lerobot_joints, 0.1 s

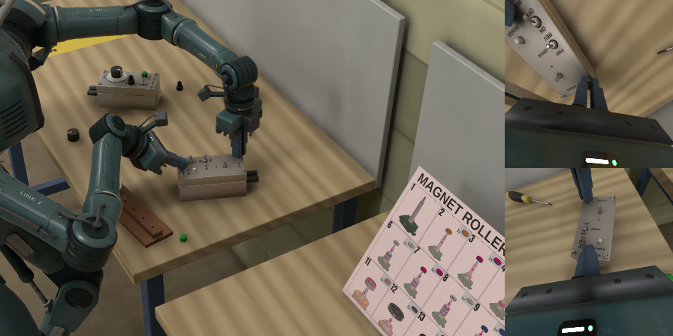R joints 67 17 -88 118 -157 77 70, 432 80 82, 64 40 -66, 53 -85 0, 0. L joints 85 26 -87 73 -94 89 -165, 555 141 80, 0 0 -100, 52 85 0, 7. Torso joints 397. Base. Camera 687 -1362 1247, -5 78 -63, 100 8 2
{"right_j1.pos": 66.9, "right_j2.pos": 17.1, "right_j3.pos": -87.7, "right_j4.pos": 117.7, "right_j5.pos": -157.2, "right_j6.pos": 77.0, "right_j7.pos": 69.9, "right_grip.pos": 0, "left_j1.pos": 85.5, "left_j2.pos": 26.2, "left_j3.pos": -87.1, "left_j4.pos": 73.2, "left_j5.pos": -94.2, "left_j6.pos": 89.5, "left_j7.pos": -164.6, "left_grip.pos": 7, "t1.pos": 397.2, "forward.pos": 0.0, "left.pos": 0.0, "turn_left.pos": 0.0}

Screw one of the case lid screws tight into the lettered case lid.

{"right_j1.pos": 66.6, "right_j2.pos": 17.0, "right_j3.pos": -88.1, "right_j4.pos": 116.8, "right_j5.pos": -156.5, "right_j6.pos": 76.8, "right_j7.pos": 69.7, "right_grip.pos": 0, "left_j1.pos": 85.5, "left_j2.pos": 26.2, "left_j3.pos": -87.2, "left_j4.pos": 73.0, "left_j5.pos": -94.1, "left_j6.pos": 89.4, "left_j7.pos": -169.1, "left_grip.pos": 0, "t1.pos": 396.7, "forward.pos": 0.0, "left.pos": -0.2, "turn_left.pos": 0.0}
